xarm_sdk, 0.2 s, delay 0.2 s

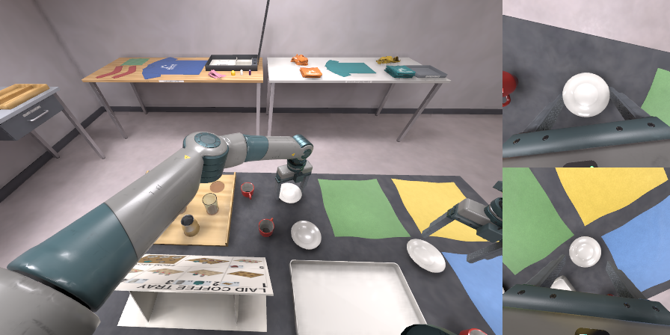R 335 -619 113, 0 0 -100, -70 -71 0, 100. L 623 -205 16, 0 0 -100, 26 -96 0, 107. Base. Camera 145 -18 682, 69 -3 -72, -5 -100 -1
right.set_servo_cartesian([335.1, -619.1, 112.6, -179.9, -0.2, -44.6])
right.set_gripper_position(666)
left.set_servo_cartesian([623.4, -204.5, 16.4, -179.9, 0.2, 15.3])
left.set_gripper_position(713)
base.move(0.0, 0.0, 0.0)

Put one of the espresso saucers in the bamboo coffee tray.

right.set_servo_cartesian([335.1, -618.9, 112.8, -179.9, -0.2, -44.6])
left.set_servo_cartesian([623.9, -204.6, 26.7, -179.9, 0.3, 15.3])
left.set_gripper_position(673)
